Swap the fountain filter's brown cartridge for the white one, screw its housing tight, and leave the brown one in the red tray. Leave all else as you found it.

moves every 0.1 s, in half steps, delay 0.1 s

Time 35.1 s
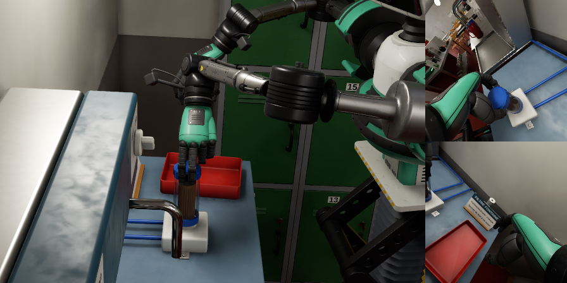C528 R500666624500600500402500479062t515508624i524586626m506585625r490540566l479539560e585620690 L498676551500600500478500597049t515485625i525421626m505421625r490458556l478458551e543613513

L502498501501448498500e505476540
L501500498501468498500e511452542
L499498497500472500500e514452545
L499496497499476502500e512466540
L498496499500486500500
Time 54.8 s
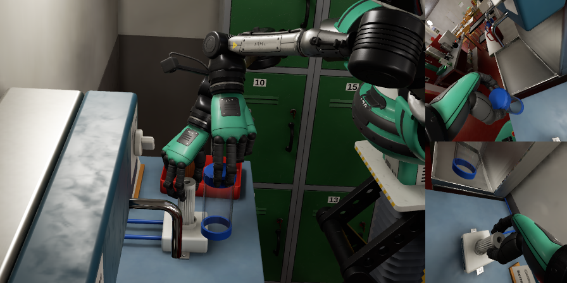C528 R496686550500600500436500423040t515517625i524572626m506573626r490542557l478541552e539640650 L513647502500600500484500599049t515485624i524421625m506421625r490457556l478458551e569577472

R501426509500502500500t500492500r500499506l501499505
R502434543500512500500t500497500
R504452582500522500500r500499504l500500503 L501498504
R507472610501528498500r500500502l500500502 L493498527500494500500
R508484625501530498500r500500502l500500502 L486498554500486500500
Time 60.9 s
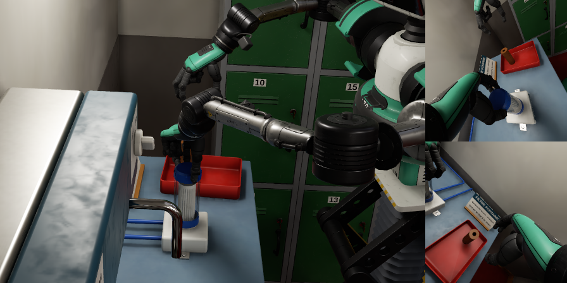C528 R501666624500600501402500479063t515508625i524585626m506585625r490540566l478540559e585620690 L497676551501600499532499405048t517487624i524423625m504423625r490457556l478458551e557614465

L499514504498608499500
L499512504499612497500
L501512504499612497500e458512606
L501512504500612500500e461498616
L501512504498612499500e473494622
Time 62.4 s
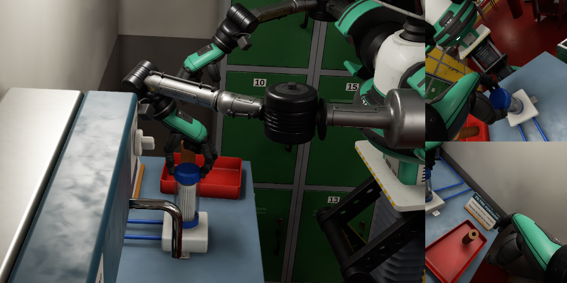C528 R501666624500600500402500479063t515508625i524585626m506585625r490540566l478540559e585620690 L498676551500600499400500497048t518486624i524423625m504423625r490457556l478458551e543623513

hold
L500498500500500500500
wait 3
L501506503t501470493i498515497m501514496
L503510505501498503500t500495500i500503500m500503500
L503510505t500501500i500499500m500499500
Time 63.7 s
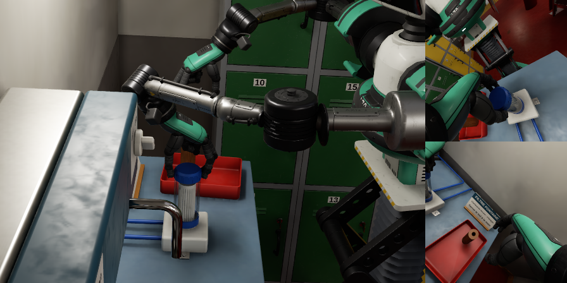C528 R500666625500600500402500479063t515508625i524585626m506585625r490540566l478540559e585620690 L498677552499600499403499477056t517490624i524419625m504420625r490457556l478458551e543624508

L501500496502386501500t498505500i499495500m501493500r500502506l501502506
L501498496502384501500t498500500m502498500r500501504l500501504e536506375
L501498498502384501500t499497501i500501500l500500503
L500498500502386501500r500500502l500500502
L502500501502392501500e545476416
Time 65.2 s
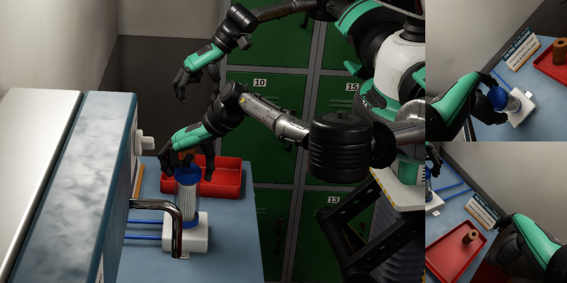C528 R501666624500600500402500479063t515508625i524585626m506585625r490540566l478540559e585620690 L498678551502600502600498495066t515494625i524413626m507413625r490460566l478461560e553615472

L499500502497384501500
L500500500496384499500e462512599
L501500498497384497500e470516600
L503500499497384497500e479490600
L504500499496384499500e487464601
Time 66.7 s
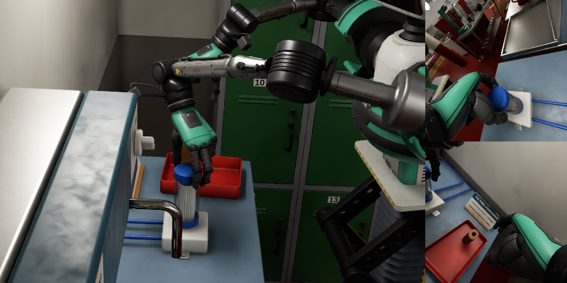C528 R501666624500600500402500479063t515508625i524585626m506585625r490540566l478540559e585620690 L498678551499600500435499576066t515494625i524413626m507413625r490460566l478461560e546604525

hold
hold
hold
hold
L500498500500502500500t500496500i500504500m500505500
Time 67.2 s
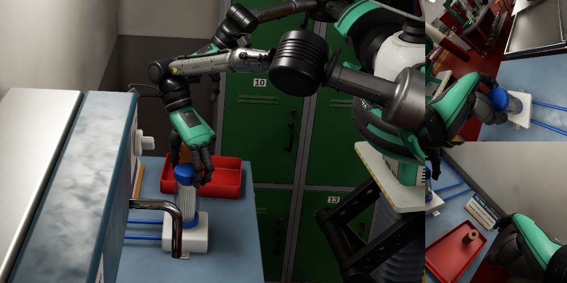C528 R500666624500600500402500479063t515508625i524585626m506585625r490540566l478540559e585620690 L498678551499600500434499575066t515494625i524413626m507413625r490460566l478461560e546604525

Re500498500 L500500500500508500500t500490500i500510500m500511500e497502490
Re500496500 L500500500501528498500t500489500i500511500m500512500e496500480
Re499496502 L503500499501552498500t500489500i500512500m500512500e494496468
Re499498502 L503502499500580500500t500493499i500503499m500503499e494492449
Re499500502 L502502501500600500500t501474495i499510498m500510497r500499498l501499498e492500430
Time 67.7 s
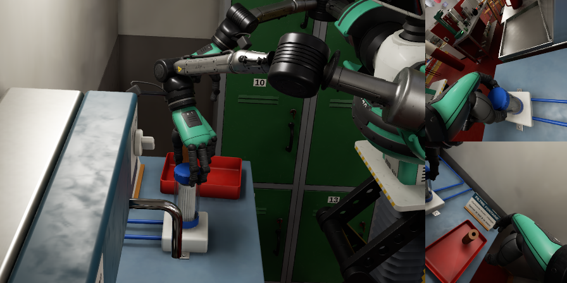C528 R500666624500600500402500479063t515508625i524585626m506585625r490540566l478540559e585619690 L498678550500600500458500591052t515489625i524422626m506422626r490460566l478461560e545603518

L499500502500608500500t503456487i498517496m499517494r500500497e495502422
L499500502500610500500t503453484i498521495m499521493l501500497e502494420
L500500500500610500500t503453483i498525494m499524492r500500497l500500497
L500500500500610500500r500500497
L501500498500610500500r500500497l500500498e523466419
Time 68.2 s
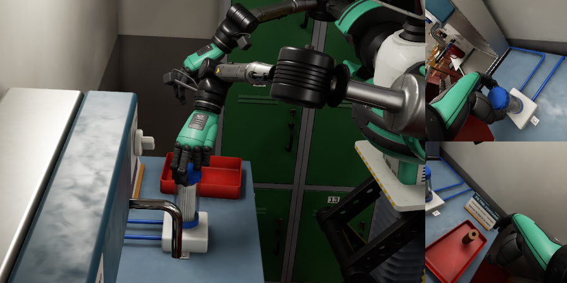C528 R501666624500600500402500479063t515508625i524585626m506585625r490540566l478540559e585619690 L498678551500600500554500584049t516486624i524421625m506421625r490460562l479460556e546600498

L503500499501610498500r500500497l501499498
L502500501501610498500e531486414
L502500501503610499500i497526494m500525492r500499497l500499498
L503500499503610499500e535504421
L503500499501606498500
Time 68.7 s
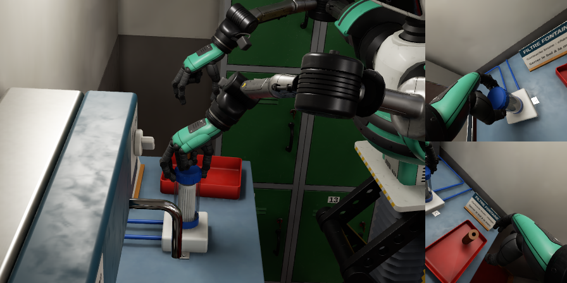C528 R500666624500600500402500479063t515508625i524585626m506585625r490540566l478540559e585619690 L498678551501600500600499496049t515485624i524421625m506421625r490459558l479459553e555597475

L503500499501590498500r500499498l500499498
L503500499503574499500
L502500501503568499500
L502500501501566498500r499498499
L502500501501566498500e496568482
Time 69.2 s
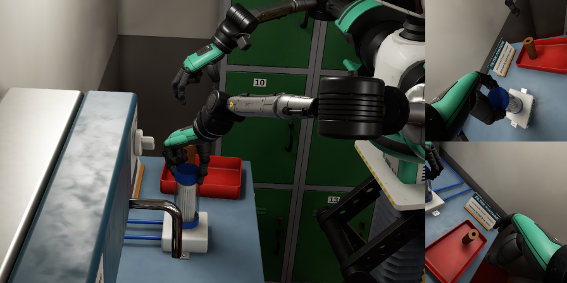C528 R500666624500600500402500479063t515508625i524585626m506585625r490540566l478540559e585619690 L498678551500600499573499432049t515486624i524421625m506421625r490458556l478458551e558600468

L501500503500568500500e492594485
L501500503500578500500e487604502
L500500500498592499500
L500500500499604497500
L500500500501610498500
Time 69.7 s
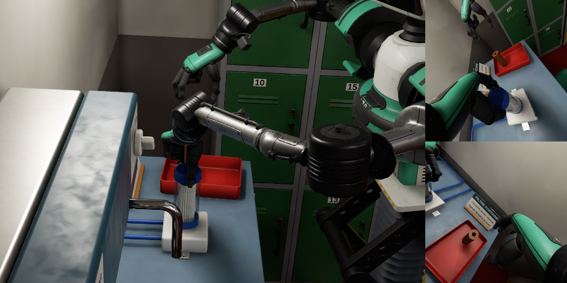C528 R500666624500600500402500479063t515508625i524585626m506585625r490540566l478540559e585620690 L498678551500600499511499401049t514486624i524422625m506422625r490457555l478458551e555621468

L502500501500612500500
L502500501497612501500e458500612
L499500502497610501500
L499498502497610501500
L500498500497602501500
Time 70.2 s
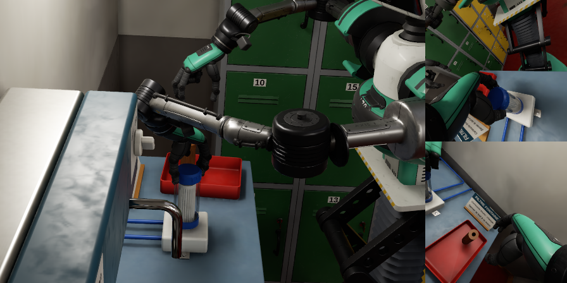C528 R500666624500600501402500479063t515508625i524585626m506585625r490540566l478540559e585620690 L498678551500600501421500439049t515486624i524422625m506422625r490457556l478458551e545626493

L500498500496584501500e497484590
L500498500496556501500
L500496500497526501500
L500496500497508501500
hold
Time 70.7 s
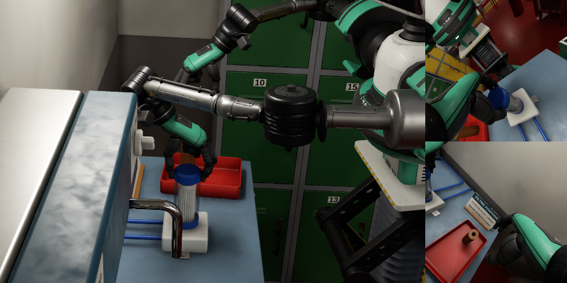C528 R500666624500600500402500479063t515508625i524585626m506585625r490540566l478540559e585619690 L498678551500600501400500497049t516486624i524422625m506422625r490457555l478458551e543624512

hold
L500496500497498501500t501472494i499514498m500513496
L500498500497496501500t500497500i500501500m500502500
L500498500499496502500t500501500i500499500m500499500
L500498500499492502500t500501500i500499500m500499500
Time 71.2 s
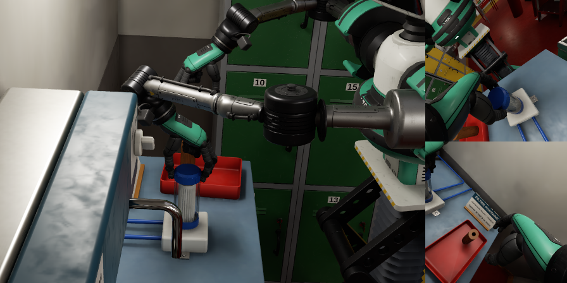C528 R501666624500600500402500479063t515508625i524585626m506585625r490540566l478540559e585619690 L498678551500600500400500497052t516488624i524421625m506421626r490457556l478458551e543623512

L500498500500474500500t500501500i499498500m500498500
L500500500500450500500t500501500i499498500m500498500
L501500498500420500500t500507500i499492500m500493500r500501502l500501501e503506417
L501500498500398500500i500491500m500492500r500502506l501502505
L501500498502386501500t500504500i500494500m500495500r500501504l500501504
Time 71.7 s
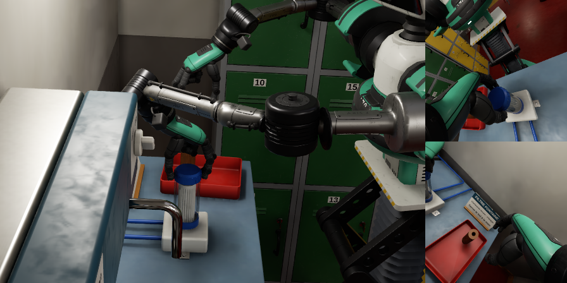C528 R500666625500600500402500479063t515508625i524585626m506585625r490540566l478540559e585620690 L498678551499600499412499452063t516493625i523415626m506416626r490458557l478459551e544625496

L501500498502384501500t499500500i500499500r501503505l501502504e537502373
L501498498502384501500t500498500i500502500m500501500r501502504l501501504
L503498499502386501500l501501504
L502500501502394501500t500499500r500500502e544474420
L502500501502404501500r499500502e536450443
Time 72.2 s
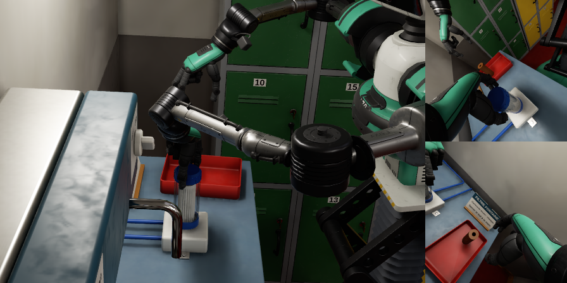C528 R501666624500600500402500479063t515508625i524585626m506585625r490540566l478540559e585620690 L498678551501600498498498400066t515494624i523412626m506413626r491461564l479461558e555623469

L502498501502412501500l500500501
L502498501501420503500r500499501
L502500501501424503500r500499501e511446493
L502500501502424501500e501448509
L502500501500424500500
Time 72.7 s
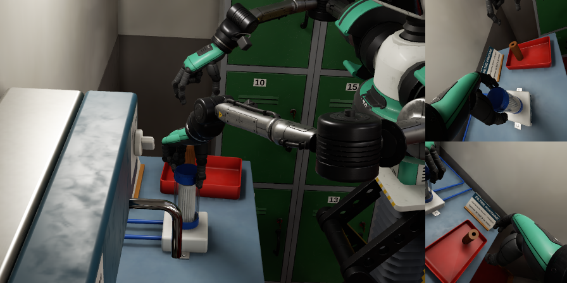C528 R501666624500600500402500479063t515508625i524585626m506585625r490540566l478540559e585620690 L498678551501600499564499423066t515494624i523413626m506413626r490460566l479461560e559611464

L500500500500422500500
L500500500500412500500e476490540
L500500500498398499500
L498500499497388501500e458492581
L497500501497384501500
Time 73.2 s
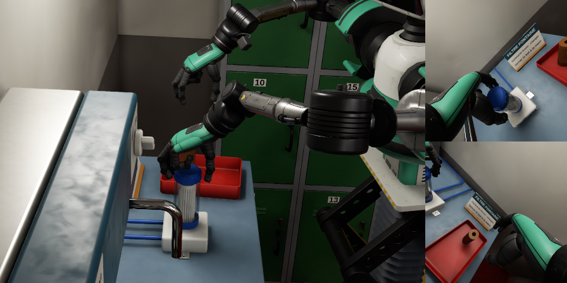C528 R501666624500600500402500479063t515508625i524585626m506585625r490540566l478540559e585619690 L498678551501600501600499502066t515494624i523413626m506413626r490460566l479461560e552605476

L499498502498384499500e462508595
L502500501498384499500
L502500501498384499500
L504500501499384497500e481532588
L504500501499384497500e489526583
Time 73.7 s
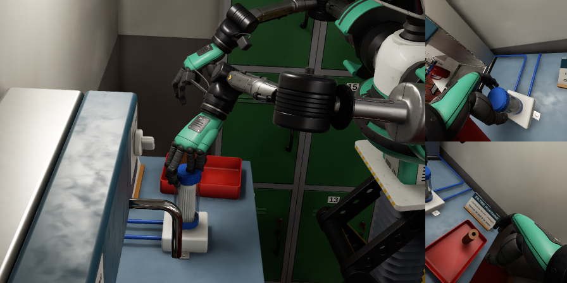C528 R501666624500600500402500479063t515508625i524585626m506585625r490540566l478540559e585619690 L497678551499600502546499589066t515494624i523413626m506413626r490460566l479461560e544611500

L502500501499384497500
L502500501499400497500
L502502501499430497500e502510543
L503500499500450500500
L502500501500456500500e506472532
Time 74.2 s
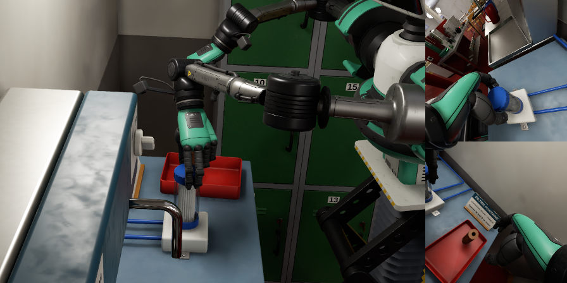C528 R500666624500600500402500479063t515508625i524585626m506585625r490540566l478540559e585619690 L498679551500600500466500594066t515494624i523413626m506413626r490460566l479461560e543616513

L504502501501460498500e512438553
L501496498500462500500e517430561
L497494497499470502500e518456546
L498496499502484501500
hold
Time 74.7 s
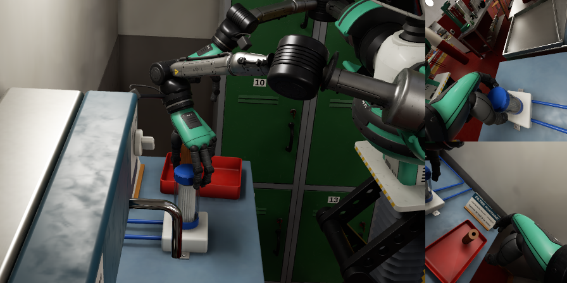C528 R501666625500600500402500479063t515508625i524585626m506585625r490540566l478540559e585619690 L498678551499600499434500575066t515494624i523413626m506413626r490460566l479461560e546604525

hold
hold
hold
L500500500498502499500t500497500i500502500m500503500
L500500500500508500500t500492500i500508500m500508500
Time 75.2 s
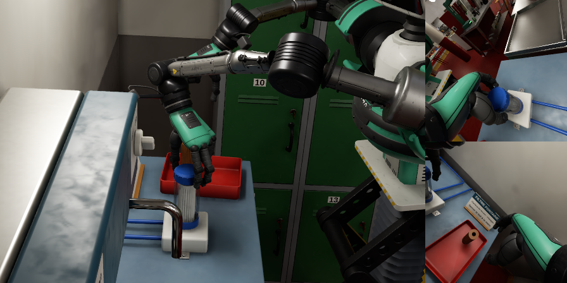C528 R500666624500600500402500479063t515508625i524585626m506585625r490540566l478540559e585619690 L498678551500600500434499575066t515494624i523413626m506413626r490460566l479461560e546605525

L501500498500528500500t500488500i500511500m500512500e498496482
L501500498500552500500t500489500i500511500m500512500e493496466
Re500506500 L503500499500580500500t499500500i500504500m500501500e492494449
L502500501500600500500t500483498i499506499m500508497r500500499l500500499e492500430
L499500502500610500500t501464491i499514497m500515494r500500497l501500497e496496425
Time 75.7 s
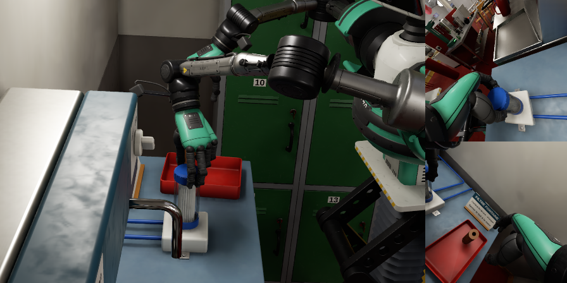C528 R501666624500600500402500479063t515508625i524585626m506585625r490540566l478540559e585620690 L498679550500600500466500594052t516489625i524422626m506422626r490460566l479461560e545604518

L501500503500610500500t503452484i498521495m500522492e501492422
L502498501500610500500r500500497
L502498501500610500500t504453483i497525494m499525492r500500497l501500497
L500498500501610498500e523466421
L503500499501610498500r500500497
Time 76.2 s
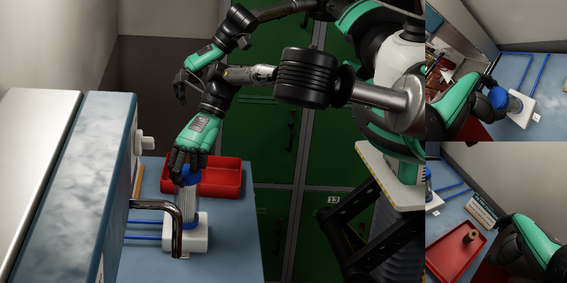C528 R500666624500600500402500479063t515508625i524585626m506585625r490540566l478540559e585620690 L498679551500600500570500571049t516485624i524421625m505421625r490460562l479461556e547598494

L503500499500610500500r500500497l500500498e532484412
L503500499502610501500
L503500499503610499500e539498416
L503500499501608498500t502454483r500499498l500499498
L503500499501592498500
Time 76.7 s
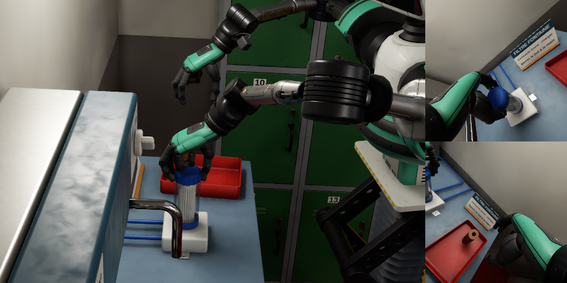C528 R500666624500600500402500479063t515508625i524585626m506585625r490540566l478540559e585620690 L498679551501600499597499476049t516485625i523421625m504421625r490460558l479461553e556597473

L503500499503574499500
L503500499503566499500r499499499l500499499
L500498500501566498500e501544477
L500498500501566498500e498574476
L500498500503566499500r500498499l500499500e496592482
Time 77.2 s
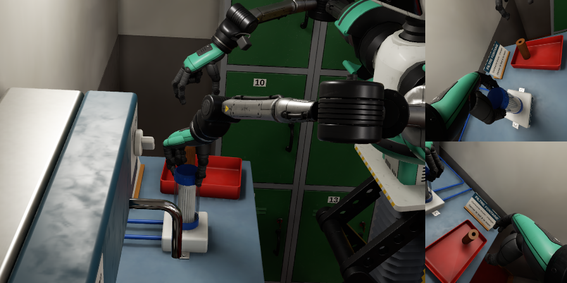C528 R500666624500600500402500479063t515508625i524585626m506585625r490540566l478540559e585619690 L498679551500600499559499419049t515485625i523421625m504421625r490459556l478459551e558607466

L500498500500574500500e489602501
L500500500500588500500
L500500500500602500500
L499500502500608500500
L499498502500610500500
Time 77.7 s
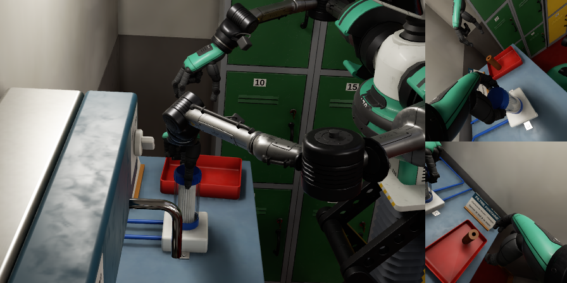C528 R501666624500600500402500479063t515508625i524585626m506585625r490540566l478540559e585619690 L498679550500600500483500401049t515485625i523421625m504421625r490457556l478458551e551626475

L499498502498612499500e454500616
L499498502498612499500e462484624
L499498502497612501500
L501498503497604501500
L501496503497584501500
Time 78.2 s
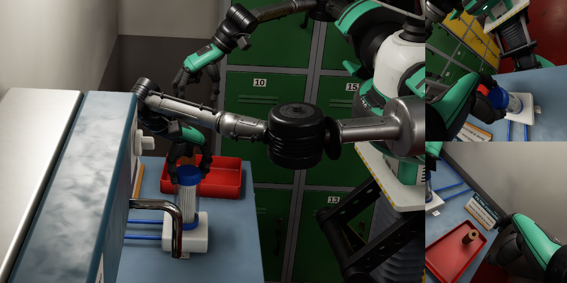C528 R500666624500600500402500479063t515508625i524585626m506585625r490540566l478540559e585620690 L498679550500600501411500454049t515485625i523421625m504421625r490457556l478458551e543625499

L501496503497560501500
L501496503497530501500e499488534
L501496503497510501500
hold
hold
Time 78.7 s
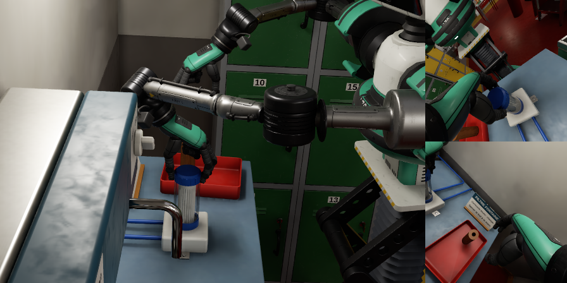C528 R500666624500600500402500479063t515508625i524585626m506585625r490540566l478540559e585620690 L498679550500600501400500498049t516486625i523422625m505422625r490457556l478458551e543623513

L502498501500500500500
hold
hold
hold
L501498503497498501500t500465491i498517497m501517495
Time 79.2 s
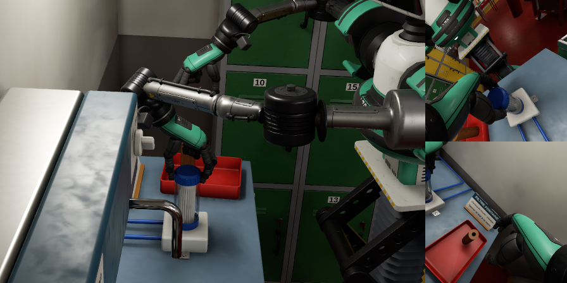C528 R500666624500600500402500479063t515508625i524585626m506585625r490540566l478540559e585620690 L498679550501600502400501498049t516486625i523422625m505422625r490457556l478458551e543624512

L501496504495496503500t500490499i500505500m501505499
L501496504495496503500t500501500i500499500m500499500
L499496502497492501500t500501500i500499500m499499500
L499498502497474501500t500501500i499498500m499498500
L500498500497450501500t500501500i499498500m500498500
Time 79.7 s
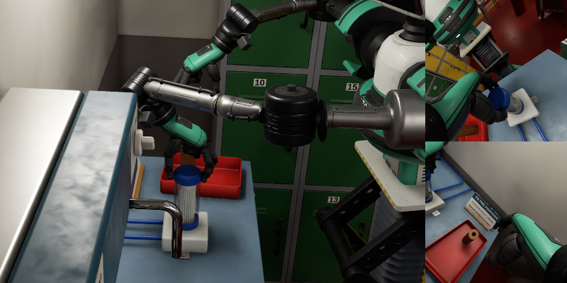C528 R501666624500600500402500479063t515508625i524585626m506585625r490540566l478540559e585620690 L498679551500600500400500492054t516489625i524420626m505421626r490457556l478458551e543623512

L499500497499418502500t500505499i500494500m500494500r500501502l500501501
L499500496499392502500t500508499i500490500m501491500r500502504l500502504e513506380
L499500496500380500500t500506500i500494500m501494500r500501503l501503504
L501498498502378501500t500501501i500499500r500501506l501501505e538498369
L500500500501378503500
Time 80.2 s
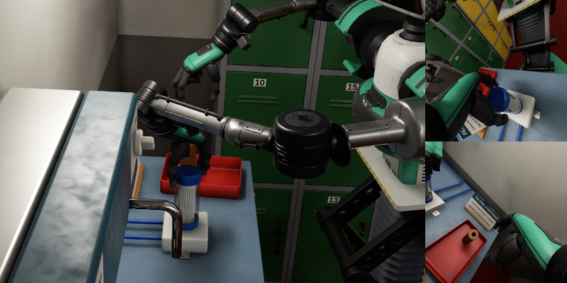C528 R500666624500600500402500479063t515508625i524585626m506585625r490540566l478540559e585619690 L498679551500600499451499413070t515497624i523412626m506412626r490459560l479461555e548625482

L502498501501382503500t500497500r500500504l500500503e550476397
L502498501504394501500m501501500r500500502e543460422
L503498499504406501500r500500502l500500502
L501500498502414501500e522442472
L500498500501420503500r500500502
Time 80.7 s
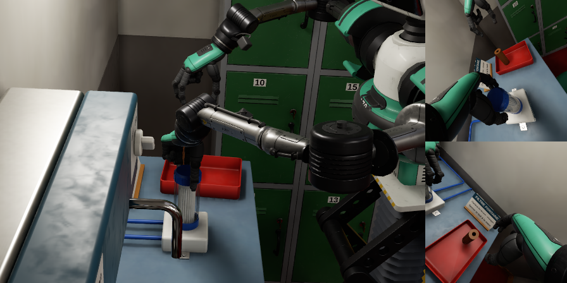C528 R501666624500600500402500479063t515508625i524585626m506585625r490540566l478540559e585620690 L498679551501600499536499407066t516494624i523413626m507413626r490459565l478461559e557618466

L502498501499426502500e506454500
L504500501500428500500e502484501
L502500501500422500500
L500500500500414500500
L498498499499406502500
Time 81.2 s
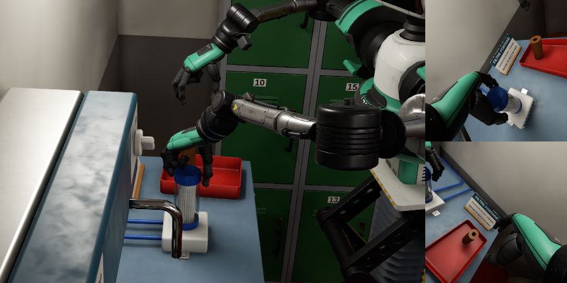C528 R501666624500600500402500479063t515508625i524585626m506585625r490540566l478540559e585619690 L498679551501600500588499453066t516494624i524413626m507413626r490459566l478461559e558609465

L499500502497396501500e462496563
L499500502498384499500
L497500501498380499500e455508595
L500498500498380499500
L502500501496378499500e468524601
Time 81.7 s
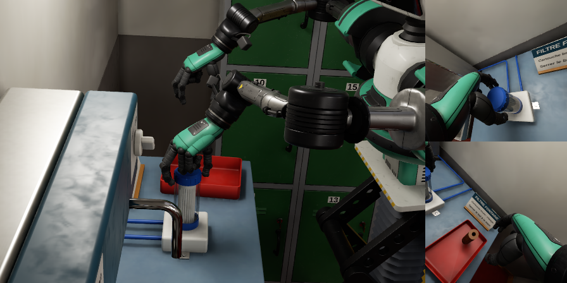C528 R500666624500600500402500479063t515508625i524585626m506585625r490540566l478540559e585620690 L497679551500600502586499551066t516494624i524413626m507413626r490459566l478461559e548610482

L502500501496382499500
L502500501496392499500e488514587
L504500501499406497500e496490575
L502498501498430499500e500484557
L502500501498454499500
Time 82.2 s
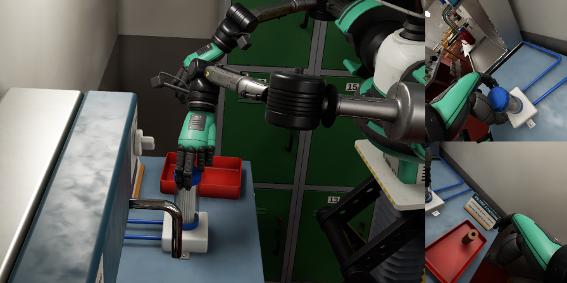C528 R501666624500600500402500479063t515508625i524585626m506585625r490540566l478540559e585619690 L498679551500600500501500600066t516494624i524413626m507413626r490459566l478461559e543613508

L501498498500478500500
L500500500
hold
hold
hold
hold
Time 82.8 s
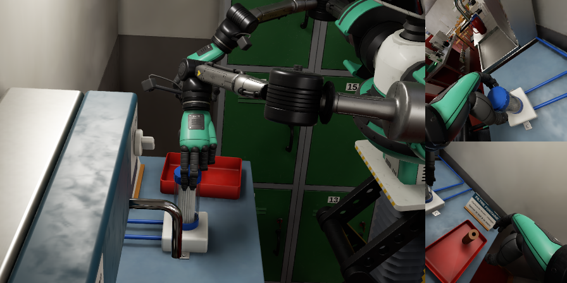C528 R501666624500600500402500479063t515508625i524585626m506585625r490540566l478540559e585619690 L498679551500600500491500600066t516494624i524413626m507413626r490459566l478461559e543613509

L501500498
hold
L501500498
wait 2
L500500500500502500500t499499500m500501500
L500498500500508500500t499493500i500505500m500507500
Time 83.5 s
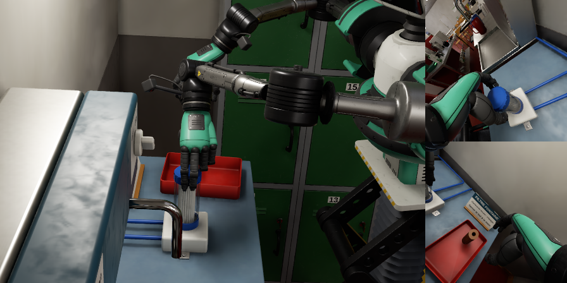C528 R501666624500600500402500479063t515508625i524585626m506585625r490540566l478540559e585619690 L498679551500600500492500600066t515494624i524413626m507413626r490459566l478461559e543613509

L501498498500528500500t500488500i500510500m500512500
L501500498500552500500t500488500i500511500m500512500
L500500500500580500500t500494500i500511500m500501500
L500500500501600498500t500492499i500502499m500504498r500500499e510464440
L502500501501608498500t502474495i499510498m499513496r500500497l501500498
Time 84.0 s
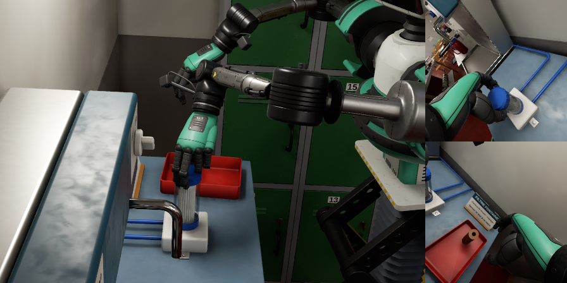C528 R501666624500600500402500478063t515508625i524585626m506585625r490540566l478540559e585619690 L498679550500600500538500592052t515488625i524421626m507420626r490459566l478461559e544610502

L502500501500610500500t504458488i498519496m499522493e523466419
L502500501502610501500t503454485i498523495m499524492r500500497l501500497
L502500501503610499500t503454484i498525495m500526492r500500497
L503500499501610498500i498525494m500526491r500500497l501500498e538496412
L502500501502608501500r500500497l500500498
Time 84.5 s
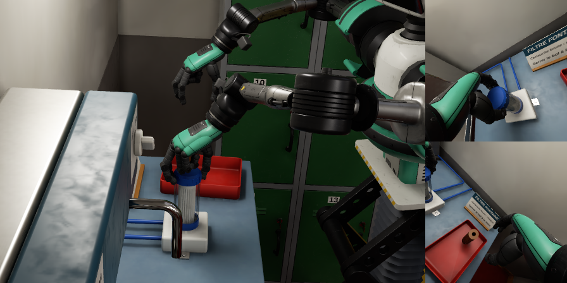C528 R500666624500600500402500479063t515508625i524585626m506585625r490540566l478540559e585619690 L498679550501600500600499505049t516485624i524421625m506420625r490459562l479461556e552603476

Re500502500 L502500501502598501500r500500497l500500498e535502440
L503500499503588499500e527490465
L503500499503580499500r500499497l500499498
L502498501503570499500
L502498501503560499500
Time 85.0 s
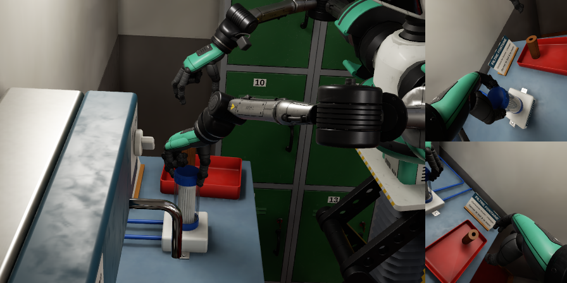C528 R500666624500600500402500479063t515508625i524585626m506585625r490540566l478540559e585619690 L498679551500600499576499435049t515485624i524421625m506420625r490459558l479460553e558602467

L502498501503550499500r499499499l500499498
L502498501500544500500
L502498501500542500500
L502498501501542498500r500499499
L502498501501544498500
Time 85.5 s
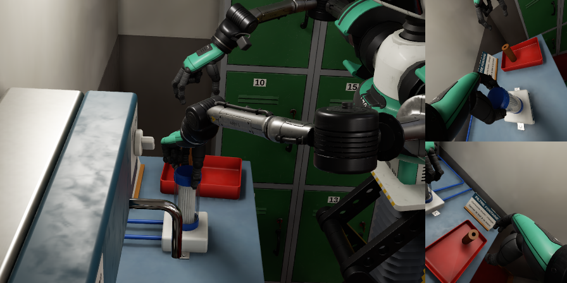C528 R500666624500600500402500479063t515508625i524585626m506585625r490540566l478540559e585619690 L498679550500600499541499409049t516485625i524421625m506421625r490458557l478459551e558610465

L502498501500544500500
L504498501500544500500e485524518
L504498501501544498500
L504498501501544498500t499454483m500525492l500499500
L506498500501542498500
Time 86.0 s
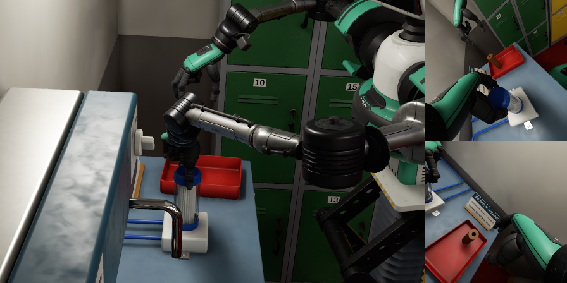C528 R500666624500600500402500479063t515508625i524585626m506585625r490540566l478540559e585620690 L497679551500600499499499400048t523485625i523421625m505423625r490457556l478459551e554619470

L508498501501532498500t493454483m501523492
L503498499500494500500
L504498499t487454483i500526494
Lt486453483
hold
